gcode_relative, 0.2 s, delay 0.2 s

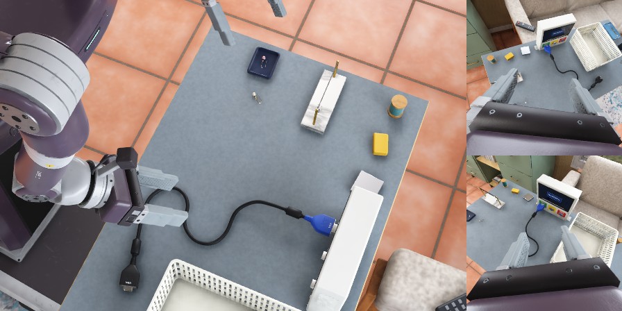R 370 -44 269, 66 46 -60, 68 -70 20, 60. L 341 273 333, 63 -31 -71, -44 -90 0, 94. Base. Camera 657 -403 1341, -20 40 -90, 88 48 2

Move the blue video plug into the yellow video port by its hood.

T1 G91 G1 X23.0 Y32.5 Z-25.7 A0.4 B1.0 C-4.6 S60.0
